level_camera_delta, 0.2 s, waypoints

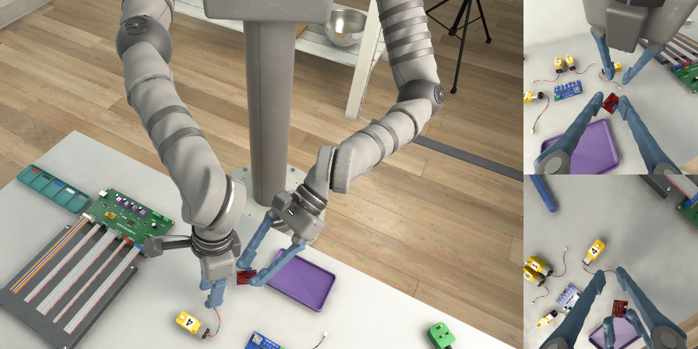R -103 679 247, -12 98 -17, -36 12 92, 22. L -27 670 285, -62 58 -54, -56 16 81, 30. Camera 724, -1 79 61, 100 1 0

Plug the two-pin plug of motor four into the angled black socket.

R498509501506471505500 L508503509500500500491
